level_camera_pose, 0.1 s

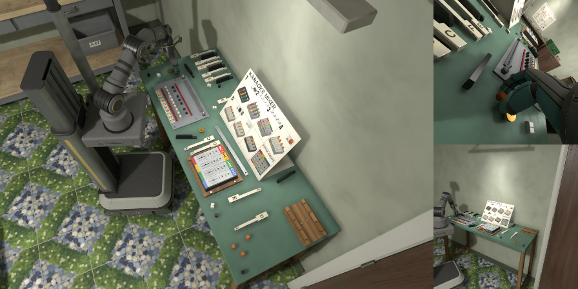R -218 1232 1221, 0 100 0, 31 0 -95, 27, tips 12 20 104, 20 59 106, 5 59 105. Base. Camera 1247, 1 86 51, 100 -1 0
R445808555500600500531500405027t500500500i500500500m500500500 B500500500

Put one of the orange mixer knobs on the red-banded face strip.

R445808555500600501531500405021t500503500i500495500m500496500
